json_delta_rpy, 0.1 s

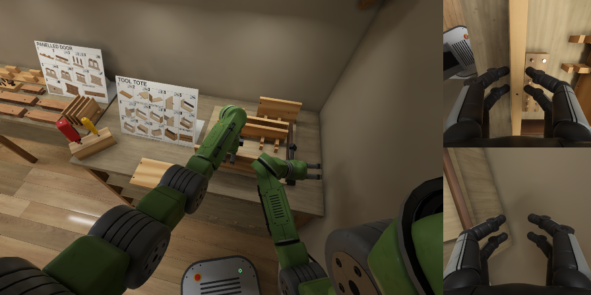R 405 -389 978, 14 -82 -56, -50 -54 67, 36, tips 18 -26 146, 18 26 147, -18 26 147, -18 -26 146. L 556 -109 900, 0 0 -100, 93 -36 0, 26, tips 19 21 147, 18 -21 147, -18 -21 147, -18 21 147. Base. Camera 104 -11 1663, 55 -7 -83, -13 -99 0

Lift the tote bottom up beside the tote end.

{"right": {"grip": 0.28}, "left": {"position": {"x": -0.7, "y": 0.0, "z": -9.5}, "grip": 0.21}}
